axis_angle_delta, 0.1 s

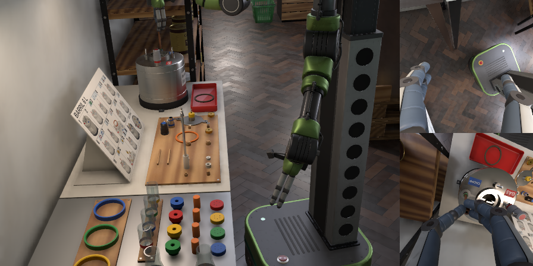R 495 -567 318, 0 3 -100, -19 98 4, 0, tips 0 -9 145, 12 4 145, -12 11 147. L 240 339 12, 21 -27 -94, -52 -84 12, 126, tips 0 75 145, 12 -74 147, -12 -74 147. Base. Camera 670 1498 868, -14 -87 -47, -98 19 -6

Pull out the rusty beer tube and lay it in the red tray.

right position: 0.0 0.0 6.9; rotation: 0.80 0.60 0.05 0.2; thumb: 0.0 0.3 -0.1; index: 0.0 0.0 0.0; middle: 0.0 -0.6 -0.2
left position: 0.0 0.0 0.0; rotation: -0.99 0.12 -0.01 0.1
base: 0.0 0.0 0.0
